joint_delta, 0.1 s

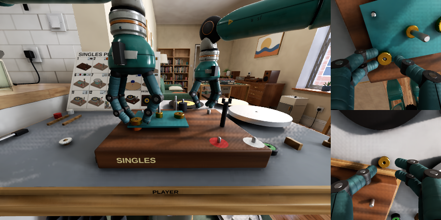R joints 103 49 -71 77 -92 90 -56, 596 -147 66, 1 -1 -100, 27 -96 1, 30, tips 0 -24 146, 12 23 147, -12 23 147. L joints 105 51 -70 116 -88 91 -18, 418 62 89, 0 0 -100, -27 -96 0, 26, tips 0 22 145, 12 -21 147, -12 -21 147. Torso joints 408. Base. Head 0 19. Camera 193 0 178, 95 0 -32, 0 -100 0

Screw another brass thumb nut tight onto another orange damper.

R502499500497501501494501t500499500i500500500m500500500 L500499500499500500497492t500495500i500505500m500505500 B500500500
